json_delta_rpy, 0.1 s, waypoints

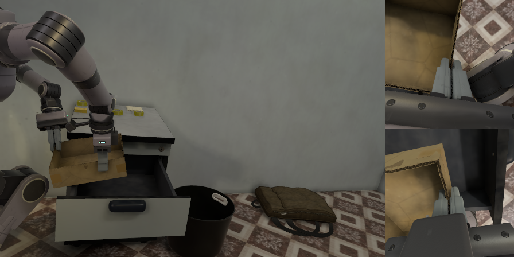R 226 -445 508, 16 3 -99, -69 -71 -13, 7. L 219 -237 505, -27 -53 -80, -69 69 -22, 7. Camera -441 -1062 919, 86 43 -27, 48 -87 15

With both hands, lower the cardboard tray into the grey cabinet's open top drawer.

{"right": {"position": {"x": 1.7, "y": 2.3, "z": -9.2}, "rotation": {"roll": 0.1, "pitch": 0.1, "yaw": 0.1}, "grip": 0.05}, "left": {"position": {"x": -0.6, "y": -3.1, "z": -7.9}, "rotation": {"roll": -0.4, "pitch": -0.2, "yaw": -0.1}, "grip": 0.06}}
